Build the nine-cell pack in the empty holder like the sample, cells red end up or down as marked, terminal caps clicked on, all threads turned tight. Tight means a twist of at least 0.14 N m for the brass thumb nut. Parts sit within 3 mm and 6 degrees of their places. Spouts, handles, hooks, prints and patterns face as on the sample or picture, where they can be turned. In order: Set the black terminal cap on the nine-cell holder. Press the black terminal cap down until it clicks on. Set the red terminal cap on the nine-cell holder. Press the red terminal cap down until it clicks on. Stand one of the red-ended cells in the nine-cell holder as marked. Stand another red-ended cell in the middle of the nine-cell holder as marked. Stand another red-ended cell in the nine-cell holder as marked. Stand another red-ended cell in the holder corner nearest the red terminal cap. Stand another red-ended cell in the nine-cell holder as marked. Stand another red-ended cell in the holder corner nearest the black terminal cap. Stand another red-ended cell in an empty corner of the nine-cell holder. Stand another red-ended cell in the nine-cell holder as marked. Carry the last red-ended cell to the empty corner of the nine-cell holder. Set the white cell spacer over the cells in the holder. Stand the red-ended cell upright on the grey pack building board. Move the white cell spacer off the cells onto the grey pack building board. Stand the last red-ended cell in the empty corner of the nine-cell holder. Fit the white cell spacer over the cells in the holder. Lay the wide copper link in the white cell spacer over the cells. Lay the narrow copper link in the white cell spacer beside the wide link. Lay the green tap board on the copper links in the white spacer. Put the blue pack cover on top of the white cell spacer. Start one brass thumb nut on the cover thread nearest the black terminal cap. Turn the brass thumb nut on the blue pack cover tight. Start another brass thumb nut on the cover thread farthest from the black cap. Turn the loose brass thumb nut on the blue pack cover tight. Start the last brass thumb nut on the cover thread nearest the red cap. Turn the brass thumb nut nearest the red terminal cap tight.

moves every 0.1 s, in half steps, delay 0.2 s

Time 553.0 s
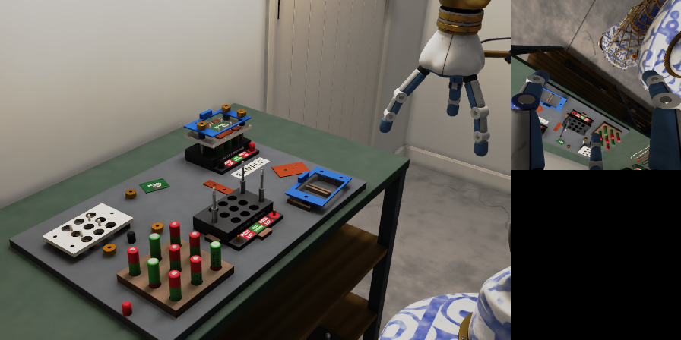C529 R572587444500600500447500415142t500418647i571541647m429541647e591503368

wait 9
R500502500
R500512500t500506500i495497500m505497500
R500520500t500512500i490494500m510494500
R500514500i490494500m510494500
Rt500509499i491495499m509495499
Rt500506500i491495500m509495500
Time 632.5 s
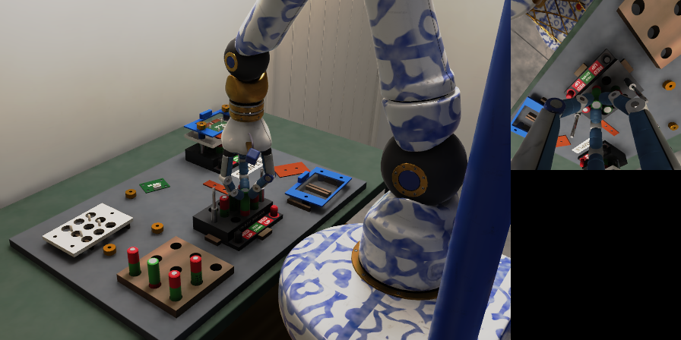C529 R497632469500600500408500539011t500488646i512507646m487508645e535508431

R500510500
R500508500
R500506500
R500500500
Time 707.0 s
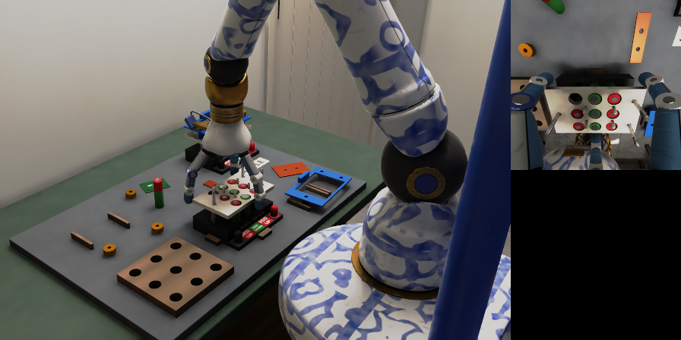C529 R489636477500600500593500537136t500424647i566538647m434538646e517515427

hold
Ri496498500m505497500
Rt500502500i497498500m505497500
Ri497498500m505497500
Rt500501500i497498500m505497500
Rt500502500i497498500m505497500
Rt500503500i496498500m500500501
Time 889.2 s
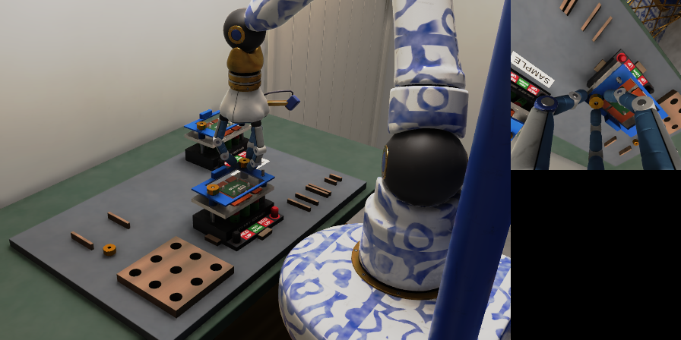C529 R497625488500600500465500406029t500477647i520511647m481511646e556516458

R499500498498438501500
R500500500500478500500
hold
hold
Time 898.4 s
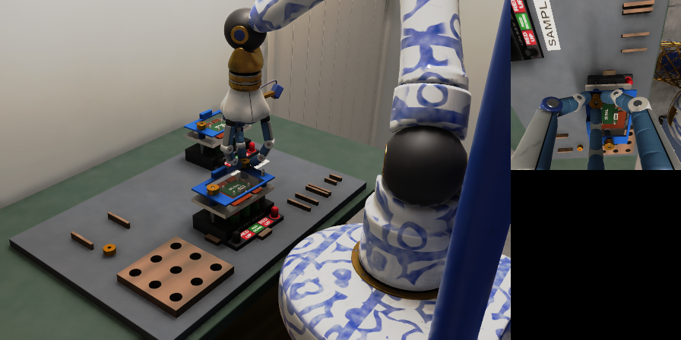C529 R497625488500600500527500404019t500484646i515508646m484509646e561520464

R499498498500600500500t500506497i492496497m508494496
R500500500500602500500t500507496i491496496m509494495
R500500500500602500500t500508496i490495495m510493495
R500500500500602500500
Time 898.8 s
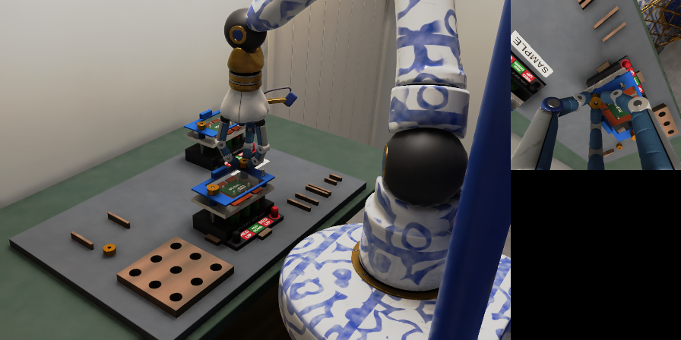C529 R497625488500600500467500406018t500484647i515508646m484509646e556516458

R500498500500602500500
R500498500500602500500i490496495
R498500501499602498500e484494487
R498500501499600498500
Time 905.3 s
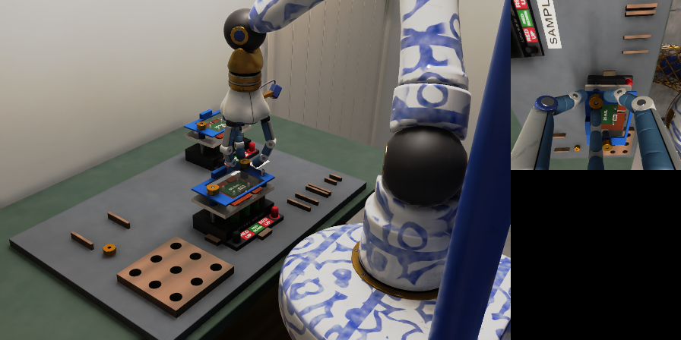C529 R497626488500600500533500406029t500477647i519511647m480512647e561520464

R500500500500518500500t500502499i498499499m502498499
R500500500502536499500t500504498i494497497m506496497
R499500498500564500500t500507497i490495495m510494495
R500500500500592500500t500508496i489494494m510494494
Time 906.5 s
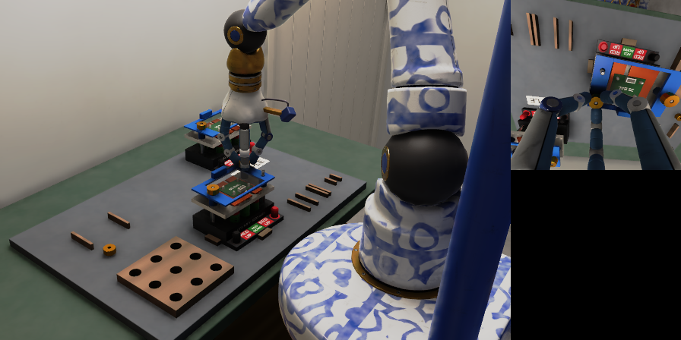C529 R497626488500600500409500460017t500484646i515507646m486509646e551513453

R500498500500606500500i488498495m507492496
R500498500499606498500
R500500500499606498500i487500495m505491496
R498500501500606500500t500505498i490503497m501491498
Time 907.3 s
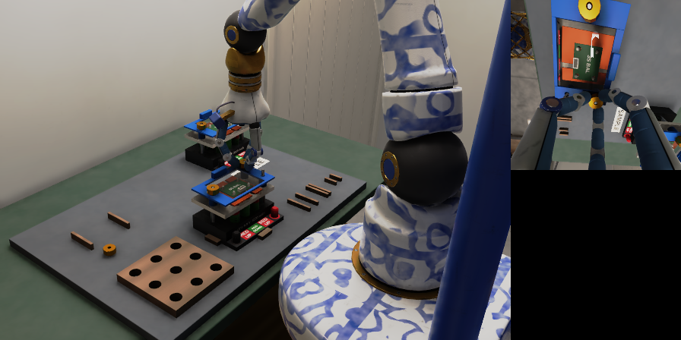C529 R496626488500600500462500593017t500483646i515505646m488512646e543511446

R503500501500606500500
R502500499500608500500t501509496m502485496
R502500499500608500500
R501500497499606498500
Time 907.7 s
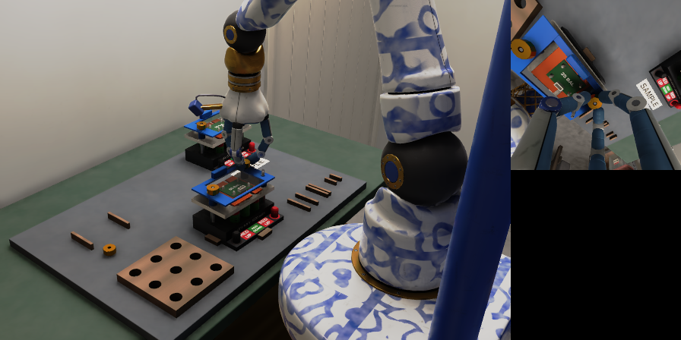C529 R496626488500600500539500592017t500483646i514505645m488512645e540511444

R501500497499606498500
R501500497500600500500
R499500498502562499500
R498500497500522500500
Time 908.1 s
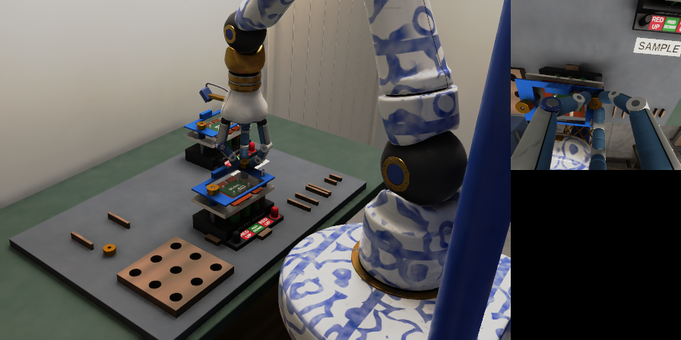C529 R497626489500600499594500535016t500483646i513506645m489513645e537510442

R498500497500504500500
hold
hold
R501500497500504500500t501510496i486504495m505480494
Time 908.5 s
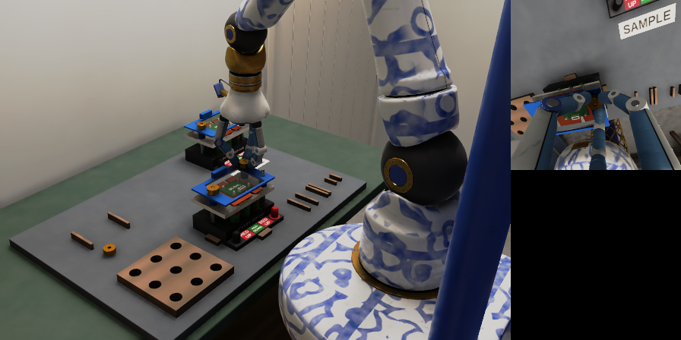C529 R496626489499600500600501508016t500484646i513505645m489514645e536510441

R501500497500508500500t501516491i478499489m511474487
R499500496499516498500t501519489i475497486m514472484
R499500496499522498500t501519489m514472484
R499500496500524500500t501519490i475498486m513471484
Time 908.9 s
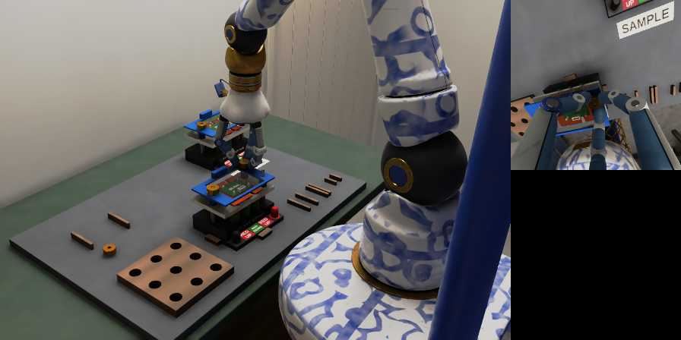C529 R497626489500600500600500505016t500484646i513505645m489514645e536510441

R499498496500522500500t501519490i475499486m513470484
R498498497500514500500t501519490m512469484
R500500500500498500500t501519489i475500486
Rt501519489i475500487
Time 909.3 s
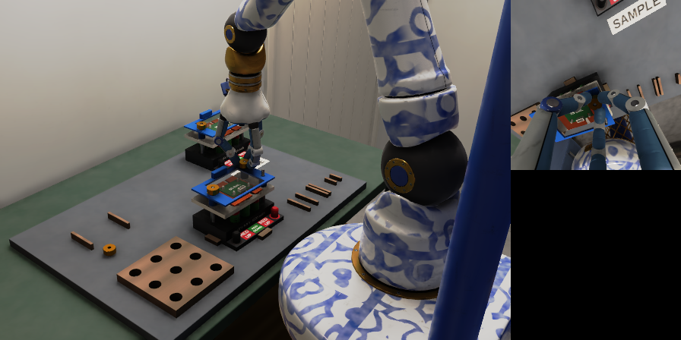C529 R497626489500600500599500489015t500484646i513505645m489513645e536510440

Rt501519489i475501487
Rt501519490
Rt501519489i478497488
Rt501516492i484494491m511476488
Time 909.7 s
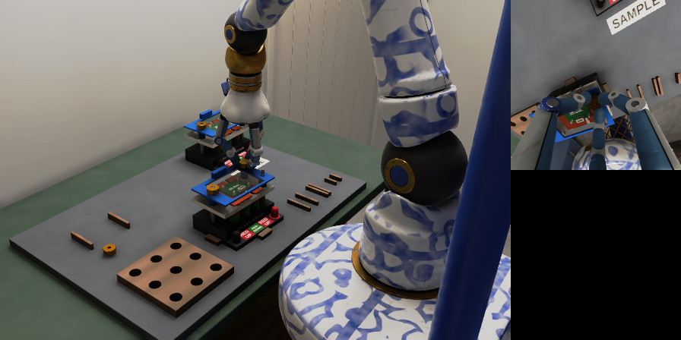C529 R497626489500600500600500490015t500484646i510508645m489513645e536510440

R496500498t500506497i494498497m504490496
R494500494t500499500i501500500m499500500
R494498494i500501500m499500500
R495494496t500498500i500501499m497499500
R496478498500498500500t500497500i499501499m497499500
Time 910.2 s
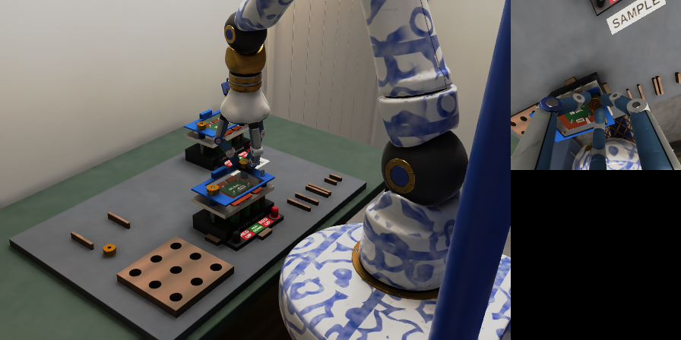C529 R496626489500600500599500490018t500483646i513510645m490515645e536510440

R492460495500492500500t500495500i503502499m494500500
R472454480500464500500t500495501i506502501m493500501
R448462465500434500500i507502501m494499501
R431486452500414500500i505501501m496498501
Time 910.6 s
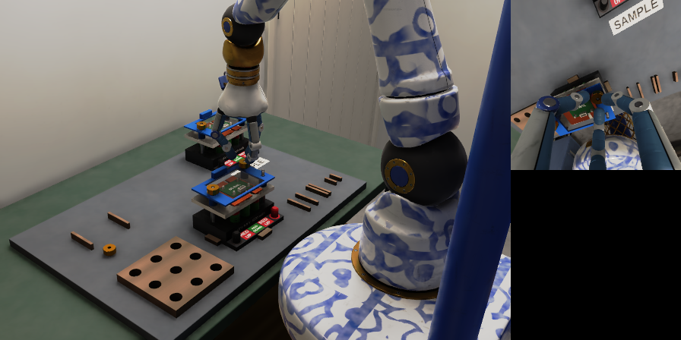C529 R495621488500600500600500492022t500480646i513511645m486514645e537509438

R423510448500404500500t500499500i503500501m497499501
R422524446497400499500t500499500i502500501
R421526444498400501500m499500500
R421526444498400501500
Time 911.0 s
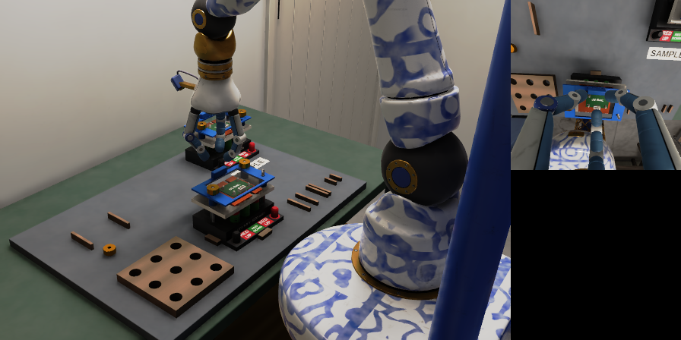C529 R482618478500600501587499550031t500476647i520513646m480513646e534509436

R422524446498400501500
R420524447499400503500e459528525
R422526446499400503500e455532527
R422526446500402500500e450536523
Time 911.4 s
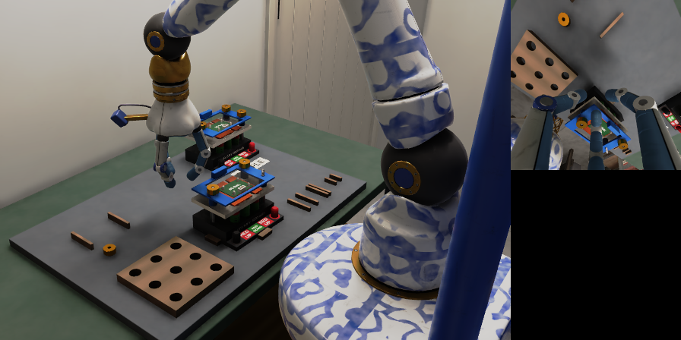C529 R462624465501600500518500598033t500476647i521513647m479513646e523516441

R421526444500402500500
R427538450499408503500
R438552457499420503500
R461548473498450501500
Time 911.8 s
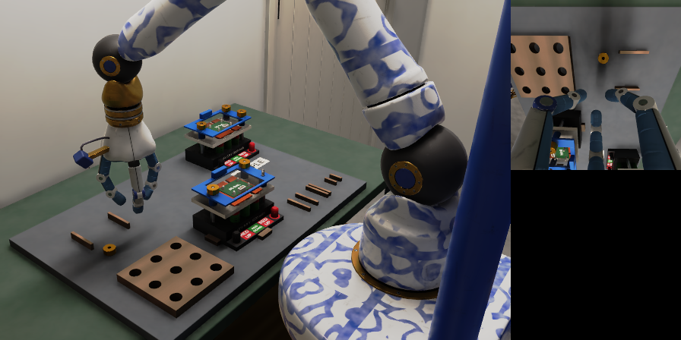C529 R447629454501600500454500589033t500476647i521513647m479513646e514522445

R482534488498478501500
R496520498
R500514500501498502500
R500508500
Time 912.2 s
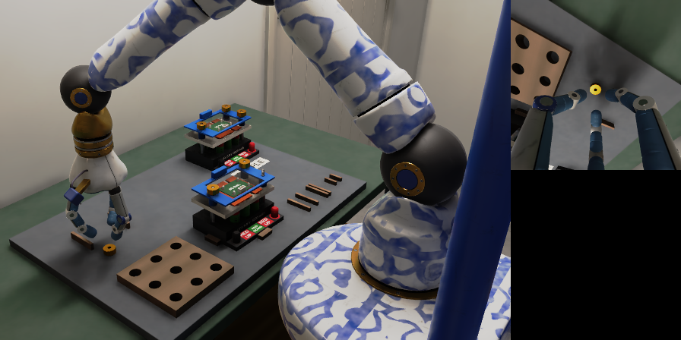C529 R437639448501600500422501563033t500476647i521513647m479513646e505531447

hold
R500500500
R500500500
hold
hold
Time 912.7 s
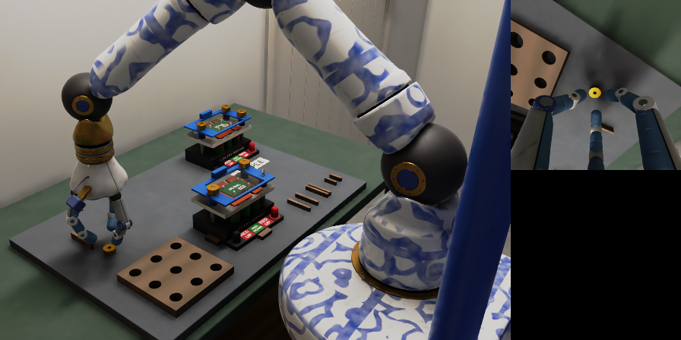C529 R437641448500600500422500562033t500476647i521513647m479513646e504532447

R501506497500486500500
R502516496500474500500
R503524498500476500500
R502526499500482500500
R502524499
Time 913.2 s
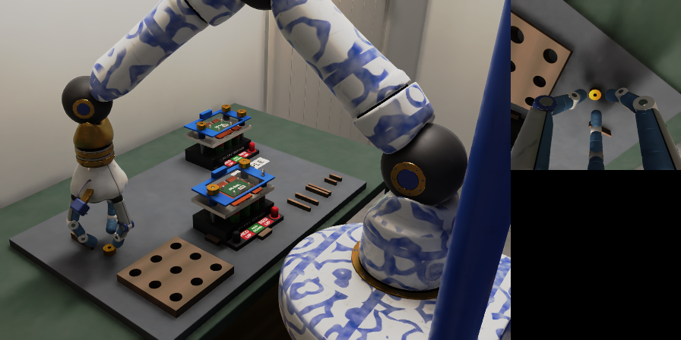C529 R437643447500600500416500554033t500476647i521513647m479513646e503533448

R502518499
hold
R500502500
hold
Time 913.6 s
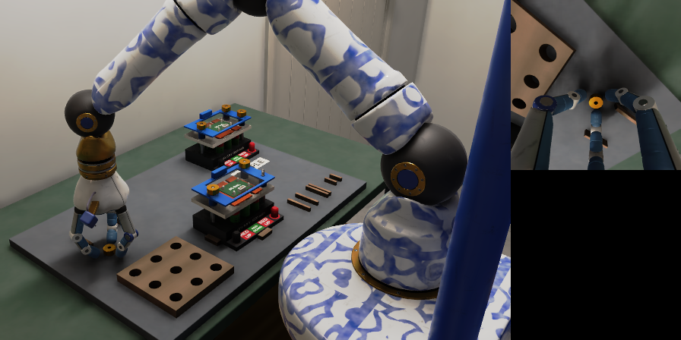C529 R437648447500600500412500547033t500476647i521513647m479513646e502535449

hold
Rt500503500i497498500m502498500
Rt500505500i496497500m504497500
Rt500505500i495497500
Rt500505500i495497500m504497500
Rt500505500i495497500m504497500
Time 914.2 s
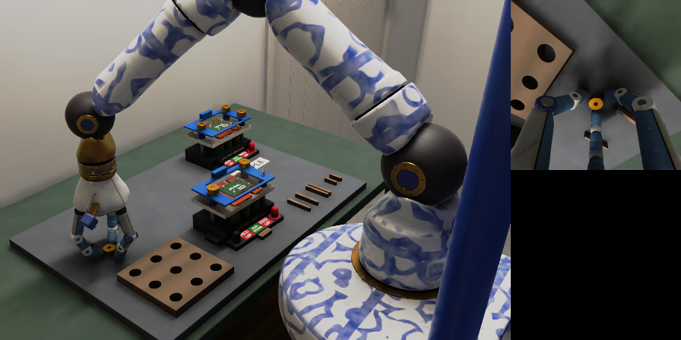C529 R437648447500600500412500548029t500478647i519511647m480512646e501535449

Rt500502500i499499500m502499500
Rt500503499i495497498m504498498
Rt500506497i491495495m508495496
Rt500508495i489493493m511494494
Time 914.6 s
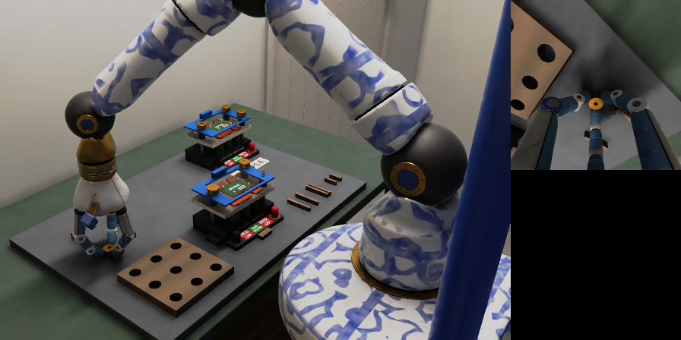C529 R437648447500600500412500548020t500483647i515509647m484509647e501535449

Rt500508496i490494494
R500498500
R500494500
R500486500
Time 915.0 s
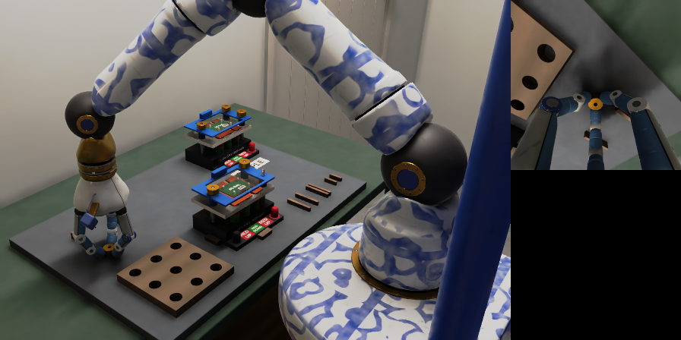C529 R437648447500600500412500548017t500484646i514508646m485508646e501535449

R503472501500498500500
R507456503500494500500
R518434510500482500500e542468509
R535418518500464500500
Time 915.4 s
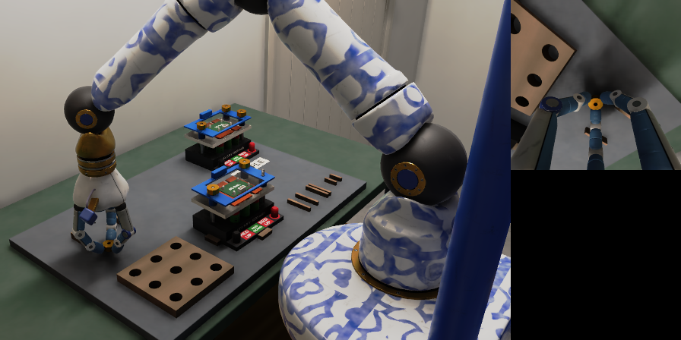C529 R438645447500600500412500547017t500483646i514508646m485508646e503534449

R559422531499440498500
R578436540499422498500
R589456545499410498500
R594472546499404498500
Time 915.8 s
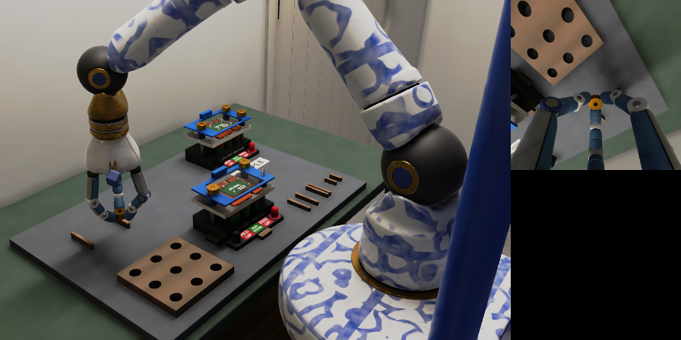C529 R445629451500600501402499522017t500483646i514508646m485508646e515525451

R596482548499404498500
R597484549499404498500e587482517
R596484548499404498500e588486514
R596484548501404497500e586488508
